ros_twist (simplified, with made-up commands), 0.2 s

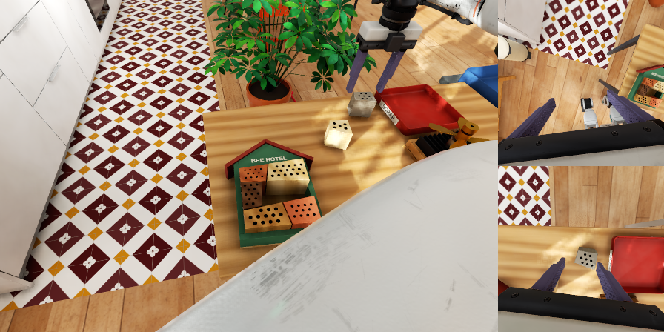R 449 -655 858, 0 2 -100, -51 -86 -2, 77. L 461 158 1112, 0 0 -100, 0 -100 0, 128. Base. Head -34 52. Camera 132 -42 1268, 51 -34 -79, -56 -83 0

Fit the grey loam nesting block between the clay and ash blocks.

right_twist: {linear: {x: 0.013, y: -0.059, z: -0.016}, angular: {x: -0.03, y: 0.02, z: -0.26}}
right_gripper: {position: 0.077}
left_twist: {linear: {x: 0.000, y: 0.000, z: 0.000}, angular: {x: 0.00, y: 0.00, z: 0.00}}
left_gripper: {position: 0.128}
cmd_vel: {linear: {x: 0.000, y: 0.000}, angular: {z: 0.00}}
head: {pan: 0.00, tilt: 0.00}
